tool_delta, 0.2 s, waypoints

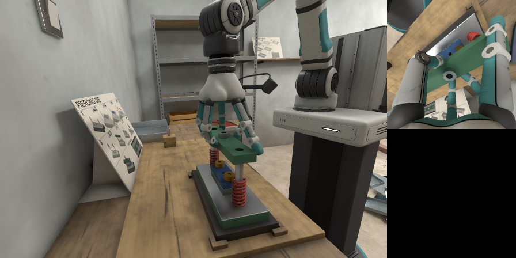R 63 134 400, 0 100 0, -98 0 -18, 43, tips 0 -31 146, 100 -34 140, 16 24 146, -16 24 146, -96 -33 142. Base. Camera 1112, -1 26 97, 100 6 0

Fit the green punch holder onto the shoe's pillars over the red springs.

R500501500500500500485t500530483i501501500m504474490r495474490l497501499 B500500500
